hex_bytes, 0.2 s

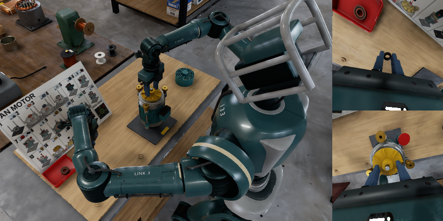R -43 728 737, -1 100 0, 59 0 81, 46. L -292 875 549, -1 100 0, 30 0 95, 21. Base. Camera 979, 2 76 65, 100 -3 0

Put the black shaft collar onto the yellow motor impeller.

8018017BB80080080095773092263D7F9811878FEF800800800
